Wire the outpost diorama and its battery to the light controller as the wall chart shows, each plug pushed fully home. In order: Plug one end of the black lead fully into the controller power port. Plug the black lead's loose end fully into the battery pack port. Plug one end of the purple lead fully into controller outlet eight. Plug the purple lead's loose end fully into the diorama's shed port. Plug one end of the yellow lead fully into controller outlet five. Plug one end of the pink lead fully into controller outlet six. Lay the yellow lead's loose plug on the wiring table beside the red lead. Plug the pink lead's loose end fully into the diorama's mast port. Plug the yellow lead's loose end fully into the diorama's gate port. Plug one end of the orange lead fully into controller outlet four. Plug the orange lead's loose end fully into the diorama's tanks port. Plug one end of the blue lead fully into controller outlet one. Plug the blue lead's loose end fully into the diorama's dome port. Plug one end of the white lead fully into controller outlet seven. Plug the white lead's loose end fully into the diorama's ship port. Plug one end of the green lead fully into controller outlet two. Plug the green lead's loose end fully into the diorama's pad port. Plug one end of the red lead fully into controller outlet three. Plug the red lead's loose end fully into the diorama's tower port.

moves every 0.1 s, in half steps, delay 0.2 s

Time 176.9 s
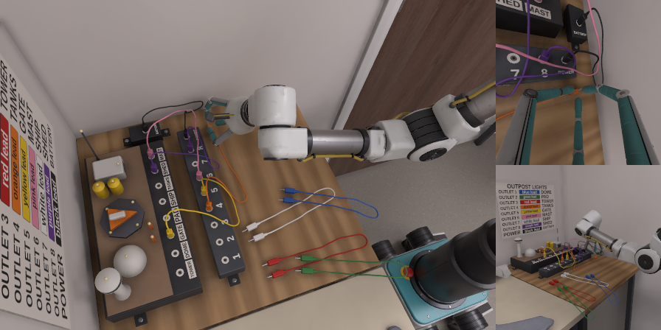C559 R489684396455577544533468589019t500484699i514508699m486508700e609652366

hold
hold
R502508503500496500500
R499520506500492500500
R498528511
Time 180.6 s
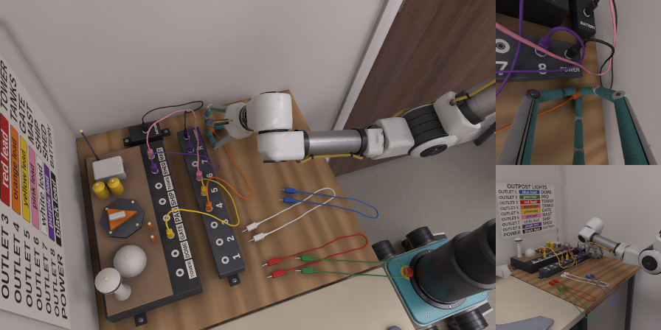C559 R488692398453578542529468590010t500488699i508504699m489507700e611653370

R503476498
R502460499t500505498i496499499m507494497
R502454499t500504499i501501501m505494498
R502458499
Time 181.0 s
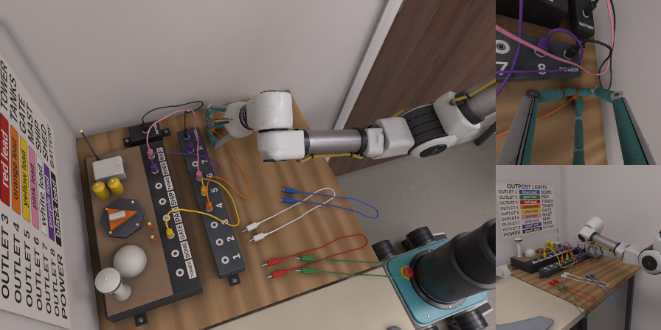C559 R488691398453578542529468590005t500489699i504502697m490507699e611653369

R502470499m505493498
hold
hold
hold
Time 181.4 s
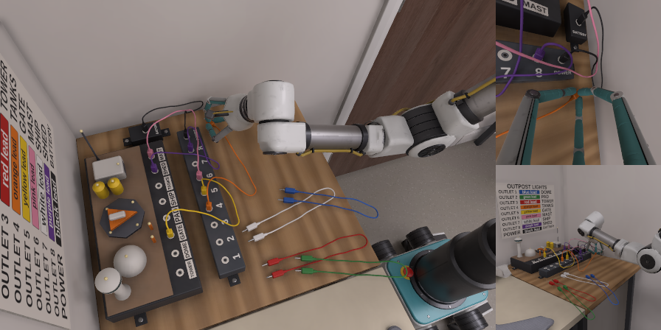C559 R488684398453578542529468590006t500488699i505502698m490507699e609652369

R504478499t500506498i498499499m506492497
R503454498t500508497i495497498m508490496e486492507
R502418496503494498500m509490495
R498394494506488494500t500508497i496498498m509489495
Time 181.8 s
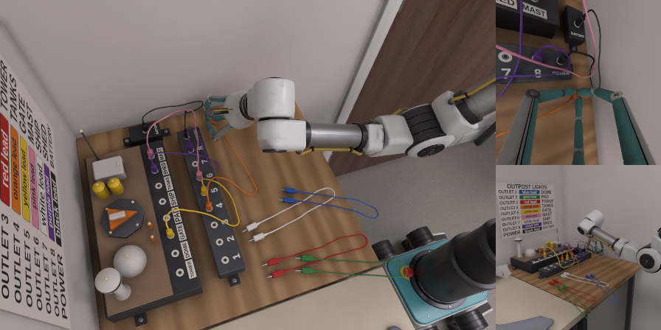C559 R488682398453578542529468590006t500488699i504502698m490507699e609652369

R494388487511476488500
R491402479517464482500
R488434472525446476500i498499499e466474535
R484466465531432470500
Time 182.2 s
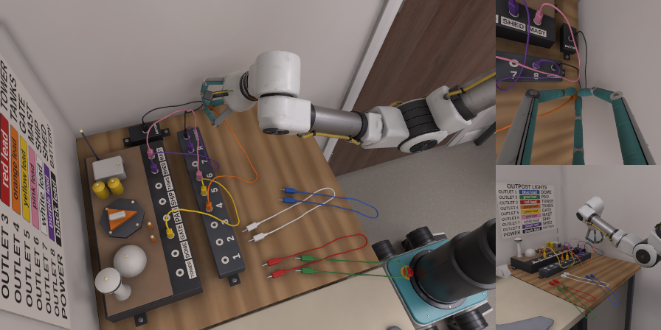C559 R487665397453578541518463591005t500489698i503501697m490506699e604649370

R483488461537418466500
R480494456542410465500t499510496i497498499m511488494
R478496452544406466500t499512496i495497498m512487493
R478496452547404466500t499513495i493496497m514485492e477470559
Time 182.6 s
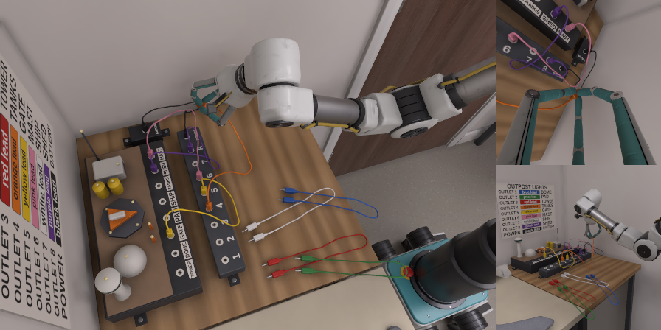C559 R484659390451579536472446579005t500489698i503502697m490506699e599645376

R478498452547404466500t499513495e477466559
R479498454547404469500i494496498e476462557
R479496454546404472500t499511496i495496498m513485493
R479496454547402473500
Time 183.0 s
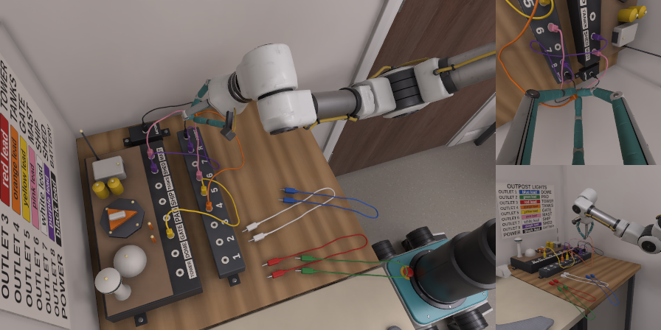C559 R479659381448580530425441530004t500489698i503501697m490506699e595640386

R478496452549402477500
R478496452551402478500t499512495i496497498m514485492
R478496452550402481500
R479496454550402481500
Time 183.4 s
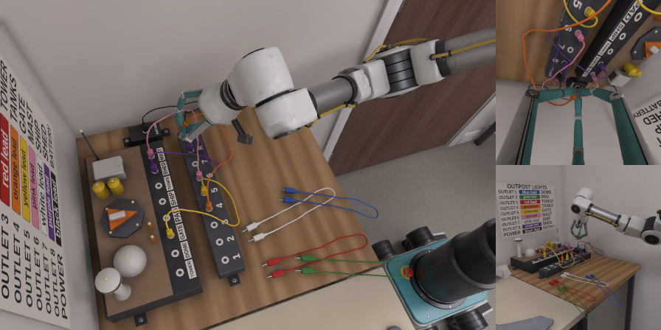C559 R474659373446581522418455463004t500489698i503501697m490506699e590633394

R479498454551402483500
R478496452553402486500t499512496i497498499
R478496452553402489500
R479496454554404491500
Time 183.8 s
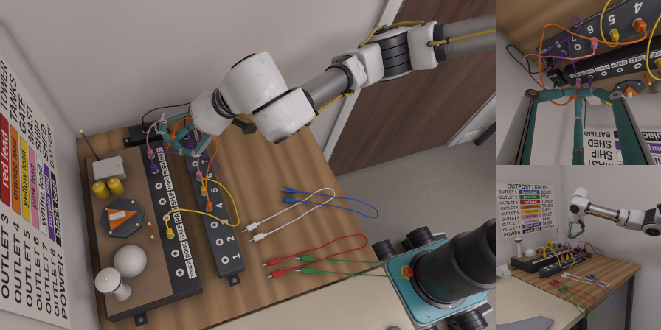C559 R470659365444581516448480417004t500489698i503501697m490506699e586625400

R480496456550408493500
R482496459547416495500
R485496467539428498500
R489498473533442499500
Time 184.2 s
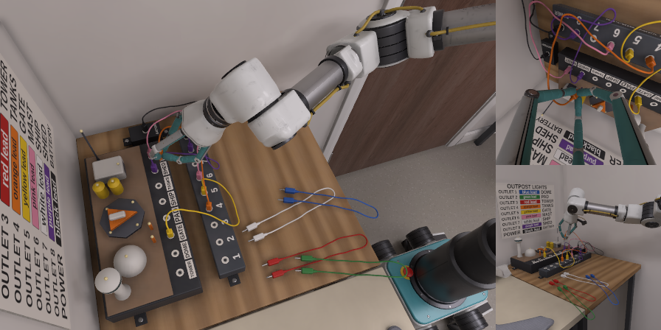C559 R465659355442581508511517402004t500489698i503501697m490506699e581617402

R494510480522460500500t499508498i502500501m509489495
R497526485514476500500t499508498
R500546493507488500500t499510497
R502560496t499510497
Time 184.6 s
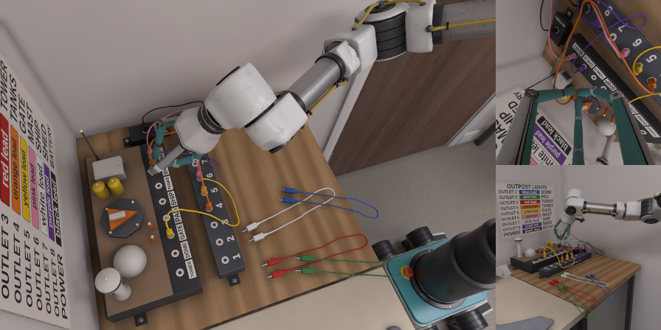C559 R463660350441580504542535416005t500488698i504501698m490506699e579613402

R503558498
R503546498
R503526498
hold
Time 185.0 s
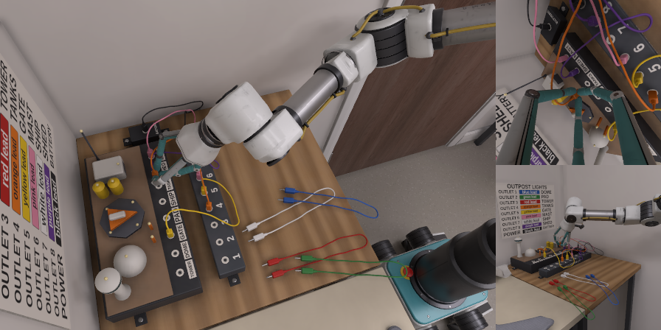C559 R462671350441581503545536418006t500489698i505501698m490506699e580616401

hold
hold
R502500499497500502500
R502502499495500503500t499510497i499500500
R503506501
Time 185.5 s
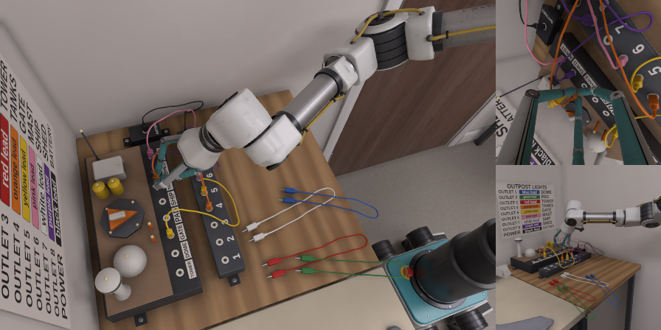C559 R462673350441580503545536418006t500489698i505501698m490506699e581617400

R502506499
R502506499
R503508498
R504510499
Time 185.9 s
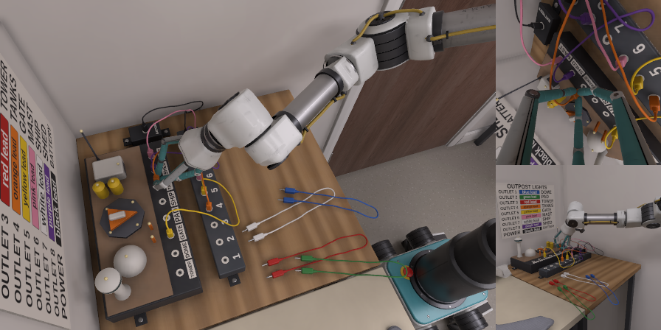C559 R462674350440580501544535417005t500489698i505502698m490506699e581618401

R506510498
R506512498
R506514498t499511496i498499499m512487494
Rt499512496i496498498m513486493
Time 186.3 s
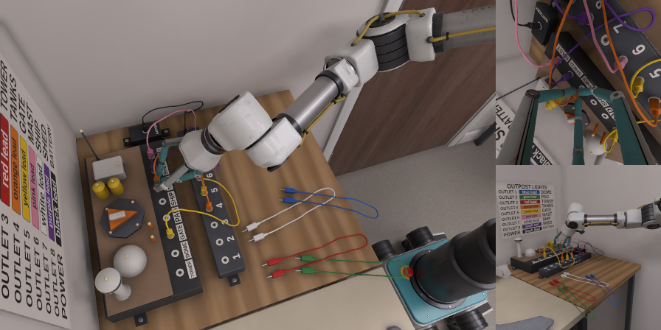C559 R462676350439580501544535417005t500489698i504501698m490506699e582619401

Rt499512496i490495496m516487493
Rt499511496i491496496
Rt499511496m514488493
Rt499511496
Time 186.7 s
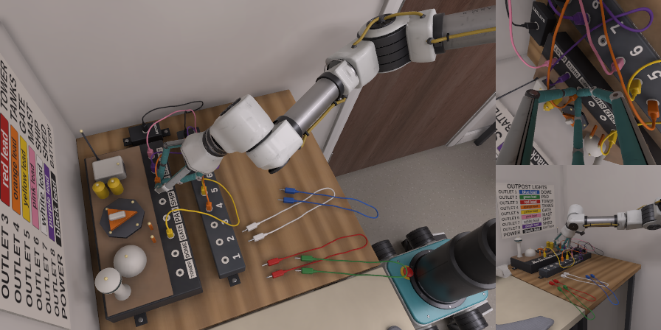C559 R463678350439579501544535417004t500489698i503501697m489505699e582619401

hold
R500504500t499512496i494496497m515488493
R498504501
R498506501
R499508503
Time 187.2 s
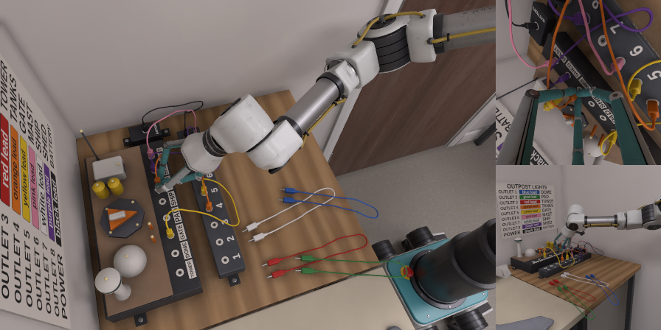C559 R463678350439579501544535417003t500489698i501500696m489505698e582619401

hold
hold
R502498499500500500500
hold
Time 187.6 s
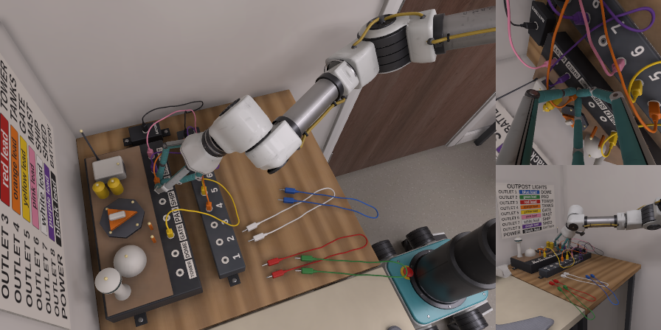C559 R462678350439579501544535417003t500489698i502500696m489505698e582620401

hold
Rt499512496i494495497m516489493
R502496499
hold
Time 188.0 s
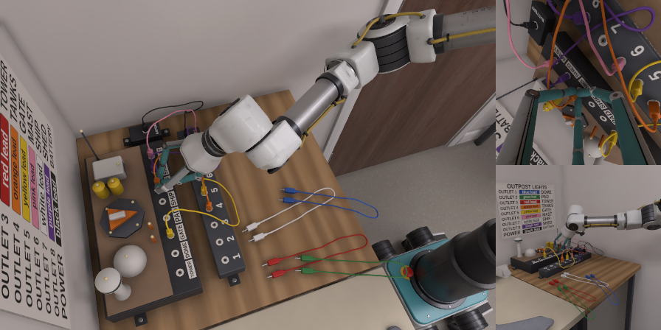C559 R462678350439580501544535417003t500489698i502500696m490506699e582620401

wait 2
Rt499511496
R502500499t499505498i497497498m507494497
R503502501t500499500i500500501m499500500
R503504501i501501500
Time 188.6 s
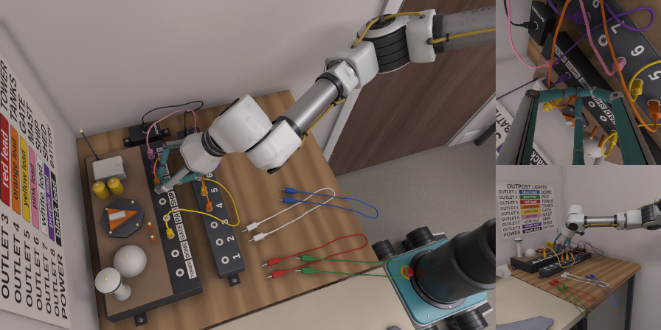C559 R462678350440580501544535417003t500489698i502500696m490506699e582619401

Rt500499500i502501500m499501500
Rt500499500i502501500
hold
R502488499498504497500
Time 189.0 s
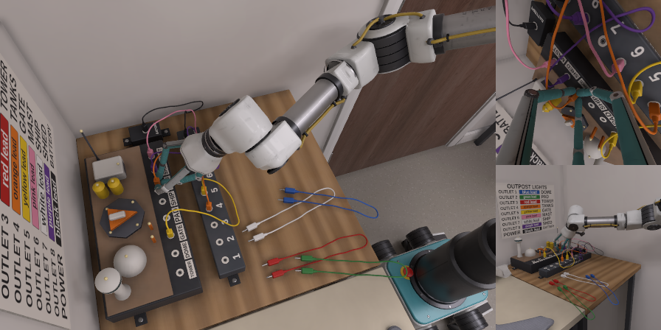C559 R462679350439580501544535417007t500487698i503501697m488507699e582620401

R499476498496508493500
R496466498492512491500
R495466496492512491500t500501500
R498472497494510494500
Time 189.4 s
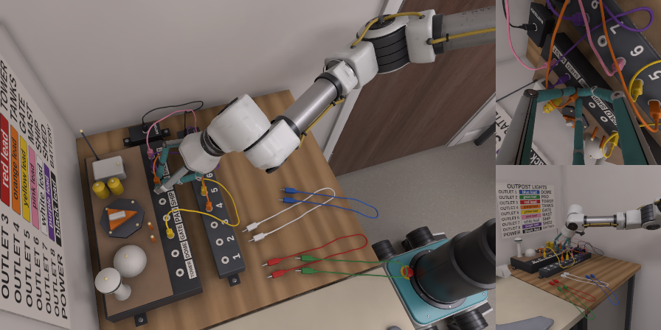C559 R462678350441581501543533416008t500487698i504501697m488508699e581619400

hold
R502492499499502498500t500501500
Rt500497502i504503503m499500501
Rt500502502i500501503m502498501
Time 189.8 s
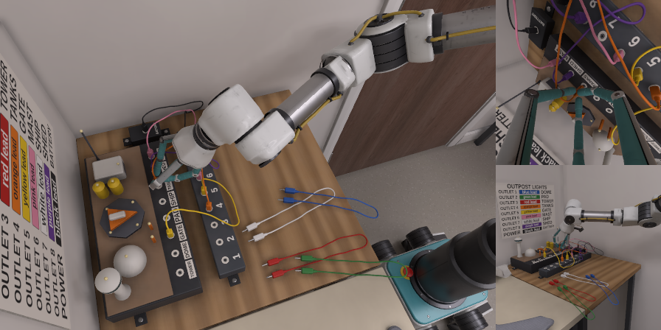C559 R462674350444583502539528412008t500487698i504502697m488508699e579617398

Rt500503501m503498501
Rt500506500i496498500m504497500
Rt500506500i499500500m505497500
Rt500502499i498499499m501499499
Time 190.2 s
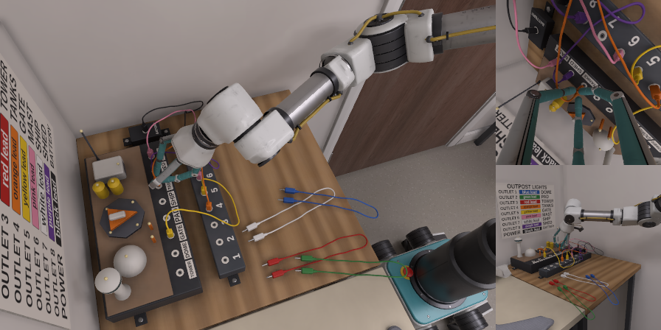C559 R462673350445583501539527412007t500489700i506503700m489506700e579617398

Rt500506497i492495496m508495496
Rt500507496i489493495m509494495
Rt500506498i490494496m509495497
R503502501i492496497
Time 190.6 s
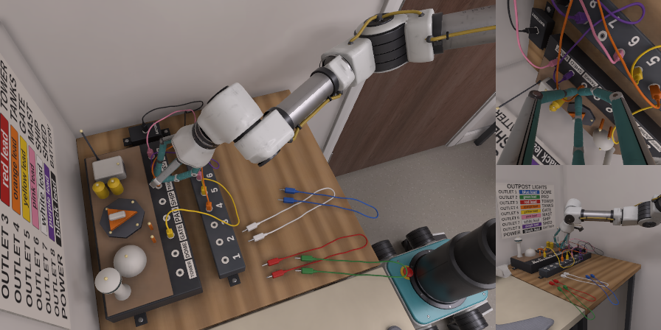C559 R462673350445583501539528412003t500492699i505503700m491505699e579617398

R503510501t500504499
R504514499
R506520501
R507524500
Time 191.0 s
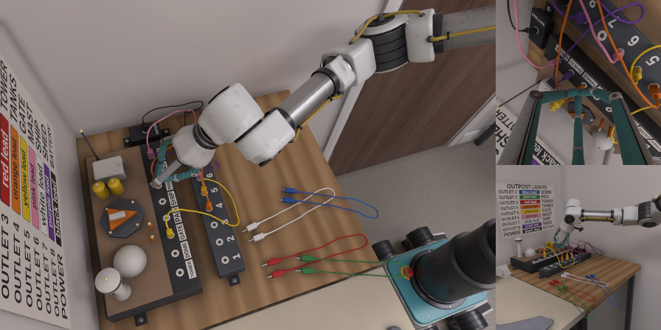C559 R462673350444583501539528412000t500494698i503502699m493503698e579617398

R508528502
R507530500
R507532500
R507532500
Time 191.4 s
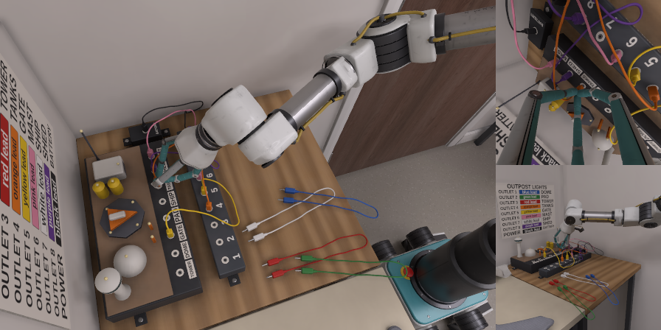C559 R462674350444583501539528412000t500492699i501502698m492502698e580618398

hold
hold
R503514501m508498498
R503502501t500502499i500499499m504500499
R510490501t500496500i508503500m498504500
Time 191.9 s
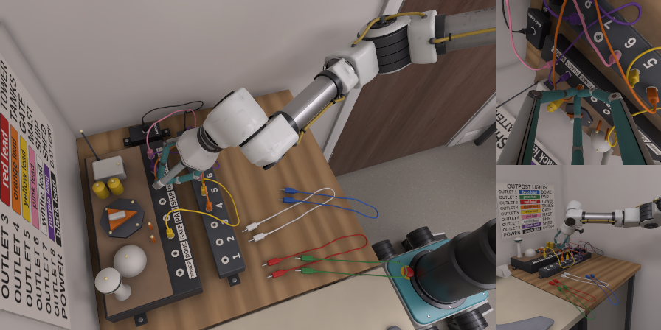C559 R463675349443582501539528412000t500492699i501502698m492502698e580618398

R519476499t500492501i513506501m494506501
R535452498t500491501m493506501
R547430498t500495501m495503501
R551424497498502501500
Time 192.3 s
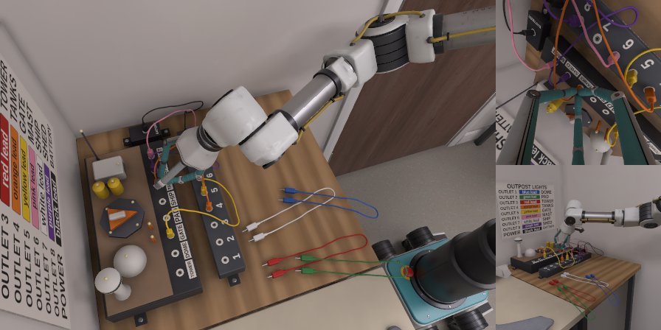C559 R464674350445583502539528412008t500488699i508504698m491505699e580618399

R548430497494508502500
R545452499484520506500
R548476499472534509500
R562494502456554513500
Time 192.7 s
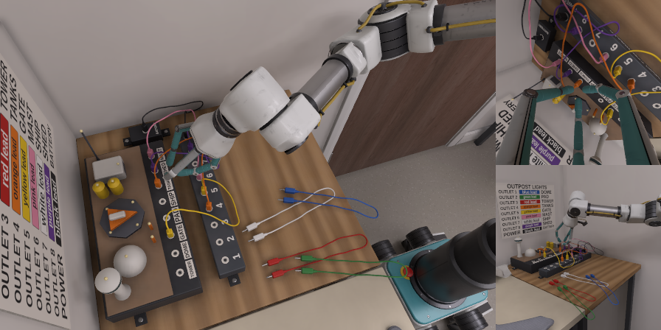C559 R472662349444583501537527411020t500483700i514508699m486508700e582616406

R576500502441568515500
R589500503429580516500
R593500503422584513500
R595500502418586511500
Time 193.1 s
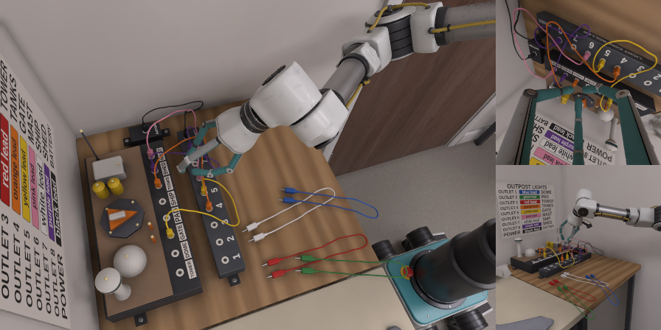C559 R480660349439579499514510401020t500483700i514508699m486508700e591623412

R595500502416584508500
R596500503415584506500
R596498503416584503500
R594498505417584498500
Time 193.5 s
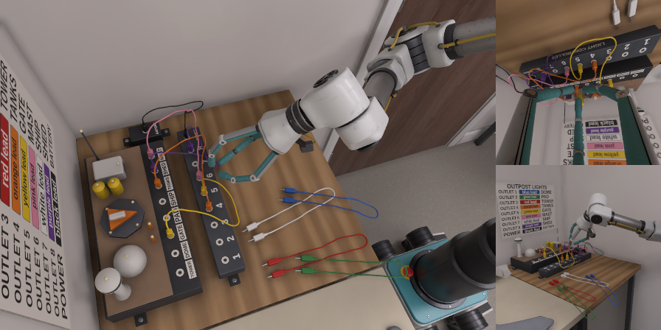C559 R498660350431572495460456419020t500483700i514508699m486508700e608638414

R593498503417584495500
R593498503420584491500
R593498503420586488500
R592498501422586484500
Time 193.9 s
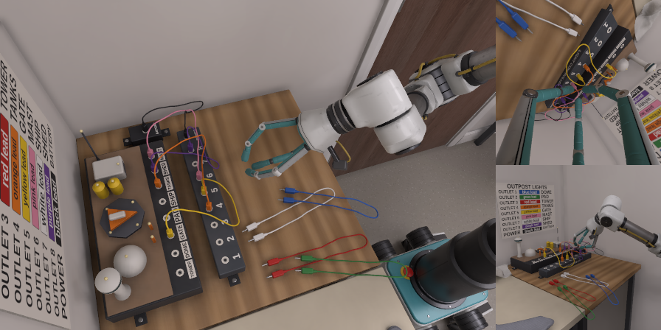C559 R514659351428569494433429481020t500483700i514508699m486508700e629654402

R589502501427584484500
R581516499434578484500
R569536500445570486500
R553566501461554488500
